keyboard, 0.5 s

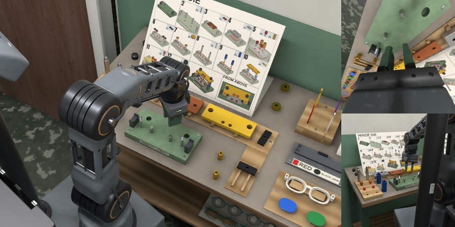R 20 1058 822, 2 100 1, -37 0 93, 25. Base. Camera 1152, 1 78 62, 100 -1 0

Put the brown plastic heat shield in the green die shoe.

> d19 f13 w46 e20 l1 z44
